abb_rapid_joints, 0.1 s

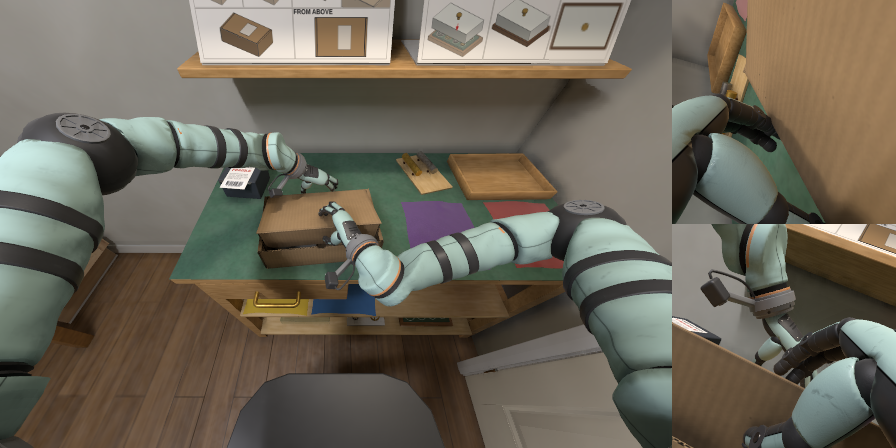R joints 77 43 -92 125 7 -85 149, 474 25 123, 48 52 -71, 80 8 60, 45, tips 12 11 104, 18 68 105, 4 69 105. L joints 103 37 -114 67 -36 28 95, 639 51 75, 33 2 -95, -8 100 0, 74, tips 13 4 104, 18 -83 105, 3 -82 105. Torso joints 220. Base. Head 0 43. Camera 156 0 536, 62 0 -79, 0 -100 0
T_ROB_R: MoveAbsJ [76.7,43.2,-91.8,125.1,6.7,-85.2,148.7], vmax, fine, tool0;
T_ROB_R: g_MoveTo 45.1;
T_ROB_R: Set_thumb [11.8,10.8,104.4];
T_ROB_R: Set_index [17.8,68.3,105.3];
T_ROB_R: Set_middle [3.5,68.7,105.4];
T_ROB_L: MoveAbsJ [102.6,36.9,-113.6,66.8,-36.0,27.9,94.7], vmax, fine, tool0;
T_ROB_L: g_MoveTo 73.6;
T_ROB_L: Set_thumb [12.7,3.7,104.5];
T_ROB_L: Set_index [17.9,-82.9,105.2];
T_ROB_L: Set_middle [2.9,-82.1,105.0];
Set_torso [220.4];
Set_base [0.0,0.0,0.0];
Set_head [-0.1,43.0];

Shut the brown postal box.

T_ROB_R: MoveAbsJ [76.7,43.1,-91.9,124.7,6.2,-85.1,148.7], vmax, fine, tool0;
T_ROB_R: g_MoveTo 30.3;
T_ROB_R: Set_thumb [9.8,13.7,104.4];
T_ROB_R: Set_index [17.9,68.1,105.3];
T_ROB_R: Set_middle [3.5,68.2,105.4];
T_ROB_L: MoveAbsJ [102.6,37.1,-113.4,67.2,-36.1,28.2,94.2], vmax, fine, tool0;
T_ROB_L: Set_thumb [12.8,3.6,104.5];
T_ROB_L: Set_index [21.0,-82.7,105.3];
T_ROB_L: Set_middle [3.0,-82.2,105.0];
Set_base [0.0,-0.1,0.0];
Set_head [-0.2,43.0];
